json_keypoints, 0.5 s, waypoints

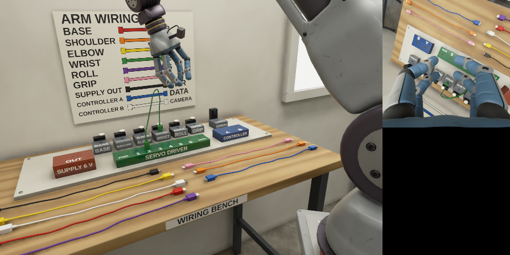R 715 -413 250, -33 -11 -94, 36 90 -24, 29, tips 18 -22 147, 18 23 147, -18 22 147, -18 -22 147. Camera 481 345 376, 24 -91 -34, -97 -24 -4
{"arm": {"points": [755.1, -399.4, 362.6, 706.4, -435.2, 256.0, 723.8, -391.0, 244.4], "thumb": [18.4, -22.3, 146.6], "index": [18.4, 22.6, 146.6], "middle": [-18.4, 22.3, 146.9], "ring": [-18.4, -22.2, 146.6]}}

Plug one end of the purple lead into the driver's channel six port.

{"arm": {"points": [740.6, -254.5, 302.6, 669.3, -312.8, 221.7, 661.9, -265.2, 209.3], "thumb": [18.4, -23.3, 146.7], "index": [18.4, 22.7, 146.5], "middle": [-18.4, 23.3, 146.9], "ring": [-18.4, -23.2, 146.5]}}
